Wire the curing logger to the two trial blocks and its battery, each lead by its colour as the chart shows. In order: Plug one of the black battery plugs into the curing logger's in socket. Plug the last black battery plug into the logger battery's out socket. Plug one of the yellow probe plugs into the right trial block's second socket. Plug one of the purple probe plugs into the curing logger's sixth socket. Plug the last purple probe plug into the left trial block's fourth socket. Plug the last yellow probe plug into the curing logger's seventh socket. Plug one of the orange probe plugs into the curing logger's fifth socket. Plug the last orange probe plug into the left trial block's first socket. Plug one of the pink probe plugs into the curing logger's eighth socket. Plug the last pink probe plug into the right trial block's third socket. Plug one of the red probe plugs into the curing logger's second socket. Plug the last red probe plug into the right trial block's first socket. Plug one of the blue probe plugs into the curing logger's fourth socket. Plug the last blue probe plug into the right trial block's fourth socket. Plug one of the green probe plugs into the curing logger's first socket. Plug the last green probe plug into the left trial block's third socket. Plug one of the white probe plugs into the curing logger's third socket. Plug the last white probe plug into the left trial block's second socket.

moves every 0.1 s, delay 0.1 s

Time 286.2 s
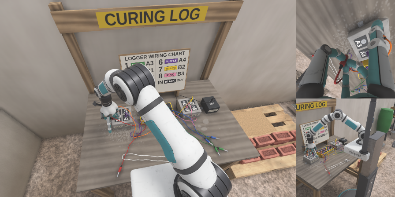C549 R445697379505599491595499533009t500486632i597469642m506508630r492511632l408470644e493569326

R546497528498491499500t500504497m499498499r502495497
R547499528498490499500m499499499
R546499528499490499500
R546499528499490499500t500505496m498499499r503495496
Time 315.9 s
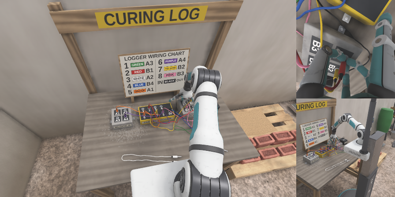C549 R574721432501600501531499595011t500486632i609464633m508509632r492513634l394465635e558594353

Rt500493500i502500498r493508499l491497491
Rr497504500
Ri501500499r500500501
R501495499i503499497m501501500l499500499
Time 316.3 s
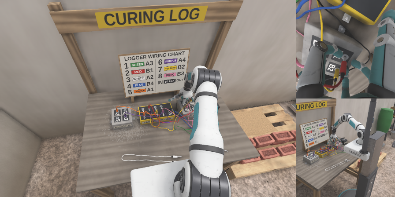C549 R574721432501600500531499595034t500475633i611464631m514519633r484521632l383462624e558594353

R502488499l500501500
R502484498l501501501
R502484498l502501502
R502488498
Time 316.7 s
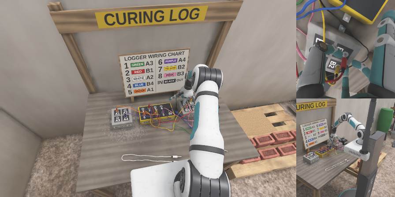C549 R575718432501600501531499595034t500475633i611464631m515520633r485520633l383462625e558591352

R501492499l501500501
R501496499l501500501
hold
hold
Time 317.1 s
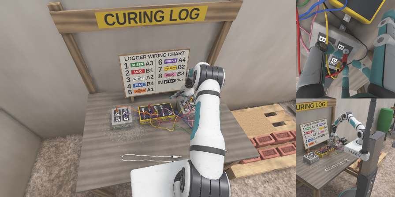C549 R575714432501600501531499595034t500475633i612464631m515520633r485520633l387463629e558589352

hold
R500495499
R500492499
R501498499
R503506498
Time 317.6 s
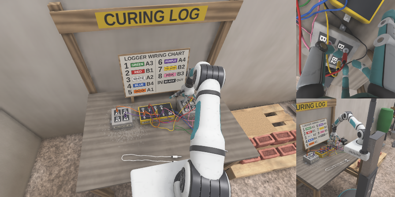C549 R575712432501600501531499595034t500475633i612464630m515520633r485520633l388463629e558588351

R502507498
Rl498500498
hold
Rt500502500i501499499m499499500r501499500l498500499
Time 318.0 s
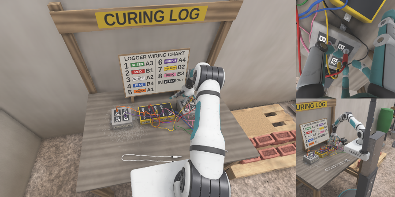C549 R576714432501600501531499595034t500475633i612464630m515520633r485520633l388464630e559589352

R501499499t500505500m497496500r503496500
Rt500505500l499500499
Rt500505500i501500499m497496500r503496500
Rt500505500m497496500r503496500
Rt500504500m497496500r503496500
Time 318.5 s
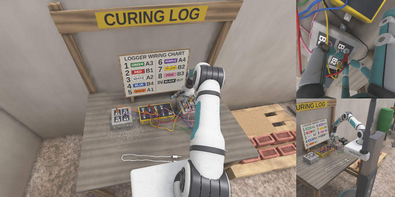C549 R576714432501600501531499595025t500480633i612463630m512516633r488517633l389464631e559589352

Rt500505500m497496500r503496500
Rt500505500m497496500r503496500
Rt500505500m497496500r503496500
Rt500499500m497496500r500499500
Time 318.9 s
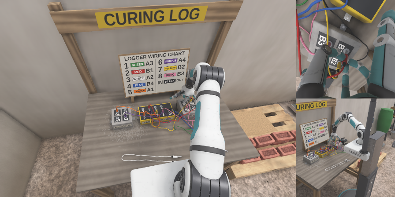C549 R576714432501600501531499595013t500486633i611464631m509512633r491512633l388464630e559589352

Rm497495500r500500499
Rt500504497m498498498r502497497l499500500
Rt500510494i499500501m496495494r506493494l503501503
Rt500513491i496501504m495493491r507490492l506502505
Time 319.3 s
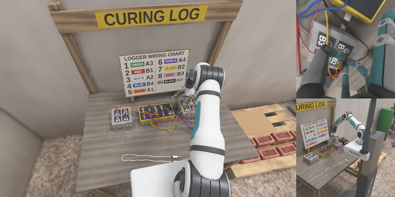C549 R576714432501600501531499595010t500486633i611464631m506508634r491512633l388464629e559589352

Ri493502506m495493493l506502505
R498498499i493503506r506491493l506502505
R496499500i494502505l506502505
R497501500i495502504l506502504
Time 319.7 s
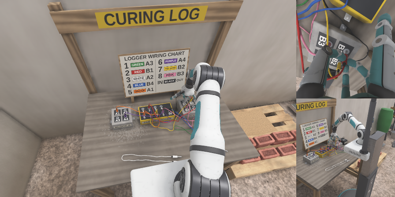C549 R576714432500600501531499595009t500488632i606465635m507509632r492511632l394465635e559589352

R499503499l506502504
R499504499l506502504
R500506499t500512491m494491492r507489492l507502504
R500507499t500514489m493490490r507488490
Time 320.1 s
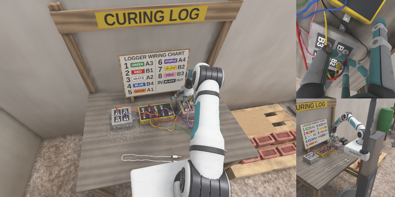C549 R575715432501600501531499595009t500488632i600468640m507509632r493512632l402468641e558590352

R500508498t500515488i499500500m492490489r508487489l504501502
R500507498l504501502
R500507498m492490490
R500508498i496501502l503501501
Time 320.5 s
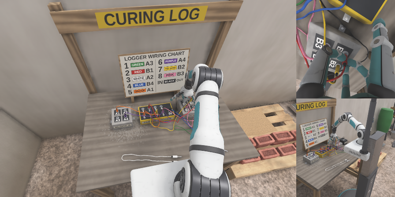C549 R575717432501600501531499595009t500488632i599468641m507509632r493512632l408470644e558592353

R500509498i494502503
hold
R501508498i495502503
Ri495502502r508487490
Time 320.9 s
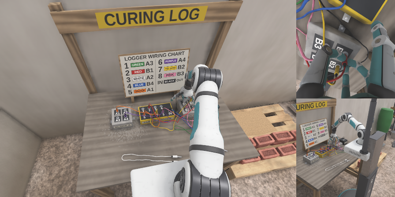C549 R575718433501600501531499595009t500488632i594469643m506509632r493512632l411471645e558593354

hold
Rt500514489
R501503498t500510492i506498497m495493493r506490493l494498497
R501499498t500504497i513496493m499498498r502496497l487496492
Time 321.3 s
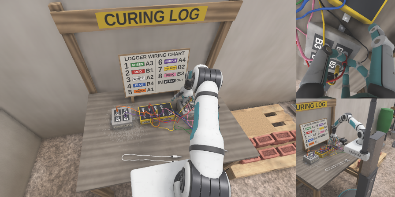C549 R575718433501600501531499595009t500488632i589471645m506509632r493512632l411471645e559593354

R501498498t500495500i517494489m504505501r497502500l482495489
Rt500493500i513496491m505507501r496504500l486496490
Rt500493501i510496492m505507501l489497491
R500498498t500497500i506498495m502504500l489497491
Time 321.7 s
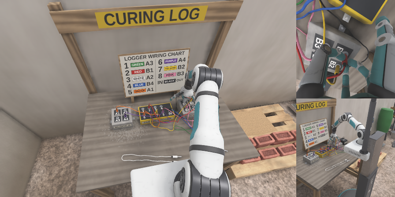C549 R575717432501600500531499595013t500485632i602467637m508510632r492513632l397466637e558592353

Ri505498497m500501500l490497491
R500498499t500501500i503499498l492498493
R501493499i503499498l496499496
R501487499l496499495
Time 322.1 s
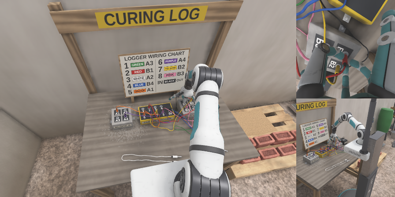C549 R575717432501600501531499595022t500481632i612464630m511515632r489515632l386463628e558591353

R500484499l497499497
R500486498
hold
R501497499l498500498
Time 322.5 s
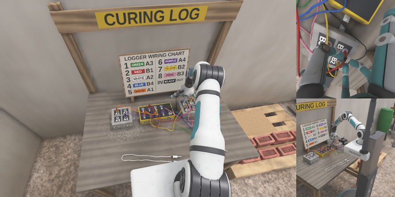C549 R575712432501600501531499595022t500481633i613463629m511515632r489516632l386463628e558588351

hold
Rt500503500m498497500r502497500l501501501
Rt500505500m497496500r503496500l501500501
Rt500505500m497496500r503496500
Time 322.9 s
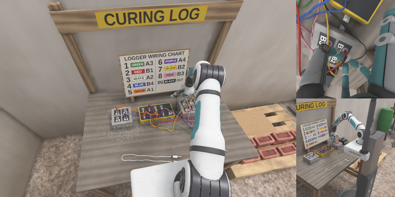C549 R575711432501600501531499595021t500482633i613463629m511515632r489515633l387463629e558587351

Rt500505500m497496500r503496500
Rt500505500m497496500r503496500
Rt500505500m497496500r503496500
Rt500505500m497496500r503496500
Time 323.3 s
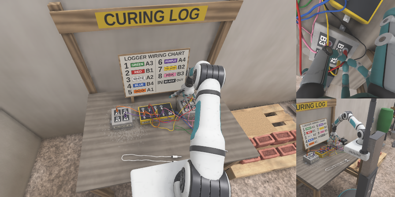C549 R575711432500600501531499595008t500489633i613463629m507510633r492510633l389463630e558587351

Rt500505500m496495500r504496500
R500501499t500505500m495495502r505495501
R500505499t500506499m495495500r505494500
R500509499t500501498m494494498r502498498
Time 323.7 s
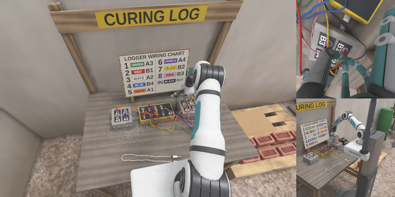C549 R575711432501600501531499595001t500493634i613463629m506506635r494507635l389463630e558587351

R500514498t500506495m495496495r505495495l499500499
R500518498t500511491i497501503m492492491r508491492l501501501
R500519497t500517486i494502506m489488487r512487488l504502504
R500516497t500519485i493503506m488487486r512485487l506502505
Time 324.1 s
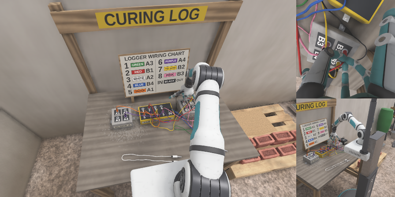C549 R575714433501600501531499595000t500491635i612464630m505504636r493507634l390464631e558590353

R500517497t500519484i493502506l506502505
R500519497i494502505l506502505
Ri494502505l506502505
R501520497
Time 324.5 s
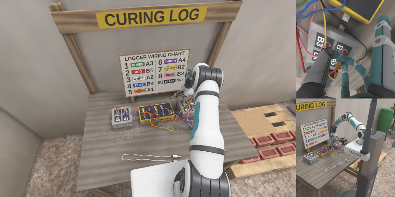C549 R575714434501600502531498595000t500491634i604466637m505504636r493507634l396466637e559591354

hold
hold
R501513497t500518485m489487486
R500506497t500513488i502499498m492492489r509490490l497499498
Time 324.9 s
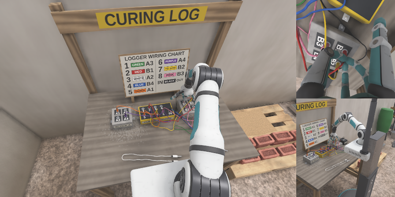C549 R575714434501600502531498595000t500491634i600467640m505504636r493507634l400467640e559591354

R500502497t500501494i508497494m500502494r502500495l492498493
R501496497t500491498m505510497r496507498
R501481497t500489499i508497493m507512499r495509499
R499465498t500498502i507498494m501503501r499502502l494498495
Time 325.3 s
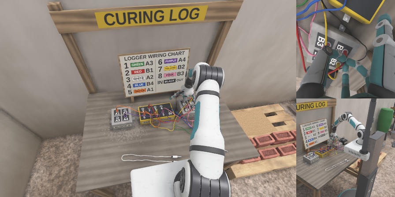C549 R575713432501600500531499595009t500487631i607465635m507509632r493510631l397466637e558589352

R492455498t500500501m500501501r500501501l492498493
R482453497t500498500m501502500r499502500l491497492
R465461495t500493500m504506500r496505500l490497491
R450472493t500490500m506508500r494508500l489497489
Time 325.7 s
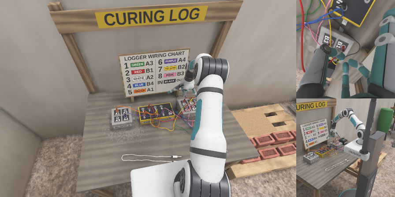C549 R571697432500600501531499595015t500484633i613463629m509512633r491513633l396466637e555577347

R443479491499497500500t500490500m506508500r494508500l489497489
R449484488499493500500l488496488
R482493475500484500500t500497500l489496488
R519501464500475500500l489496486
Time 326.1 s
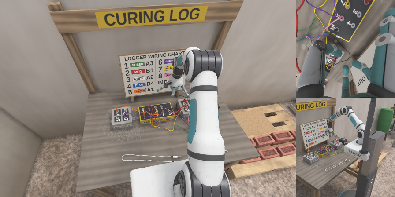C549 R548687427500600501523499597038t500472633i613463629m515521633r484522632l388464630e545568343

R540505461499469500500m501501500l491496487
R543507464499467499500l491496487
R540507467500466499500l493496489
R538507469500465499500l493496489
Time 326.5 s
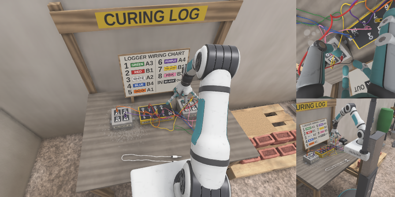C549 R562691412499600501476499597040t500472633i613463629m516523633r484522633l386464628e550560336

R536505471500465499500l493496488
R535505471500465498500l492496487
R535505472500466498500l490495485
R535505473500466498500l490494484
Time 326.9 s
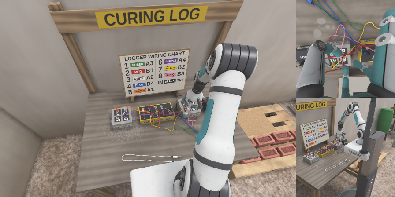C549 R578694399498600501429498570040t500472633i613463629m517523633r484522633l386465628e559557332

R536504473501466498500l490492484
R536504472501467499500l491492485
R537505472501467499500l492492486
R538505472502467499500l493492487
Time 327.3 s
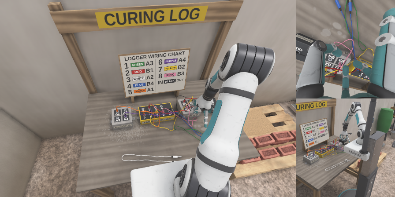C549 R592697387498600499403498523040t500472633i613463629m517523633r484522633l382465625e566556328

R539505470502468499500l496492489
R540507469502468499500l497492490
R539517471502469499500l497491491
R535530474503471500500l498491492
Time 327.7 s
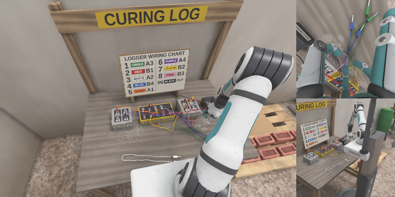C549 R605700376499600497403498475040t500472633i613463629m517523633r484522633l380464622e575556324

R523541483503478500500l500492494
R511544492503485500500l502493497
R503529497503493501500l503496499
R500512499l503498500
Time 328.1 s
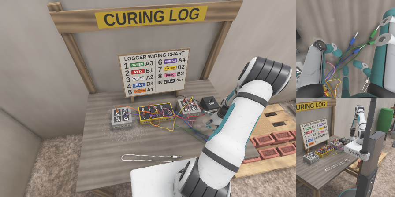C549 R614718369499600497422498438040t500472633i613463629m517523633r484522633l379456618e584566328

R500502500502502500500l503500501
Rl503501502
Rl503502502
R501500499501502500500l503502502
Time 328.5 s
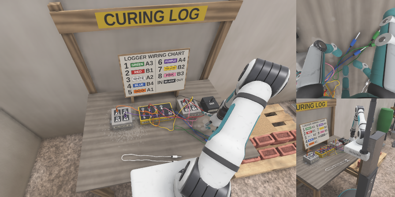C549 R614720370499600499422499437040t500472633i613463629m517523633r484522633l381457621e585569329

Rl503502501
R500499499l502502501
Rl502502500
Rl502501500
R500498500t500502500m499498500r501499500l503501502
